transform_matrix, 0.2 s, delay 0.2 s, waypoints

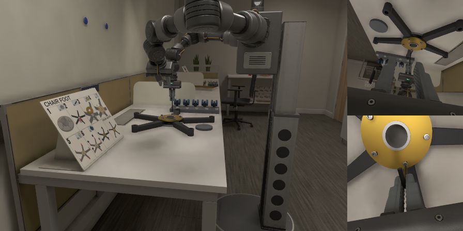R 530 -198 150, 0 1 -100, 100 -4 0, 5. L 450 267 306, 0 -71 -71, 100 0 0, 30. Base. Camera 142 1365 429, 23 -94 -24, -97 -24 0
right matrix: 0.036 0.999 -0.001 0.530 0.999 -0.036 0.007 -0.198 0.007 -0.001 -1.000 0.150; gripper: 0.005
left matrix: -0.001 1.000 -0.002 0.450 0.706 -0.001 -0.708 0.267 -0.708 -0.002 -0.706 0.306; gripper: 0.030
base: 0.000 0.000 0.000

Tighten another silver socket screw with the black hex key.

right matrix: 0.005 1.000 0.008 0.528 1.000 -0.005 0.010 -0.199 0.010 0.008 -1.000 0.134; gripper: 0.000
left matrix: 0.000 1.000 0.001 0.450 0.713 0.001 -0.701 0.267 -0.701 0.000 -0.713 0.306
base: 0.000 0.000 0.001
